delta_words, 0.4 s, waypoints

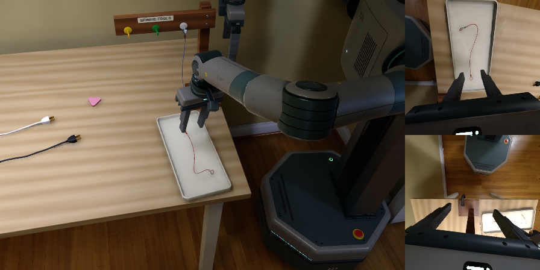R 123 760 1055, 0 100 0, 7 0 -100, 128. L 10 889 827, -14 98 10, -89 -8 -45, 50. Camera 987, 4 75 66, 100 -5 0

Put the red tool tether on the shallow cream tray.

R right 0 L right 3 up 11 near 3 tipaway 0
